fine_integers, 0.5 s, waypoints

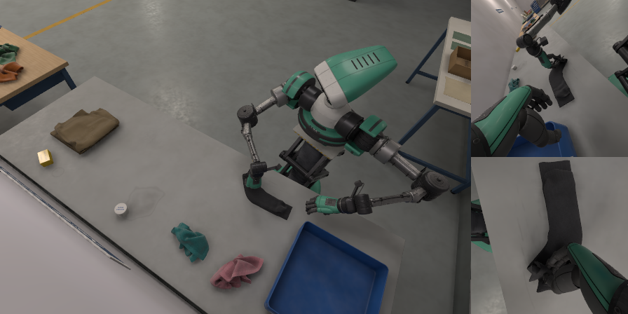R 451 -77 46, -38 -63 -67, 34 58 -74, 1, tips 15 41 123, 21 57 125, 4 57 125, -13 53 122, -28 55 110. L 408 273 173, 1 0 -100, -39 92 0, 52, tips 15 -13 124, 21 -81 125, 4 -81 125, -13 -81 121, -27 -83 109. Base. Camera 991 308 1161, -41 -40 -82, -75 66 5
45058,-7716,4562,-6995,-25968,11433,124,1545,4100,12250,2064,5730,12465,367,5718,12473,-1285,5336,12156,-2791,5497,10951,40823,27342,17314,-6310,30670,-13,5231,1495,-1340,12435,2119,-8059,12535,399,-8084,12527,-1256,-8108,12146,-2704,-8300,10893,0,0,0

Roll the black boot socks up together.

45509,-6938,4344,-7282,-26966,9766,689,1548,3492,12405,2083,5985,12522,366,6074,12531,-1285,6044,12156,-2791,6096,10951,40808,27330,17322,-6310,30671,-26,5212,1507,-1310,12437,2119,-8054,12538,395,-8134,12554,-1258,-8045,12144,-2711,-8302,10892,1,6,1
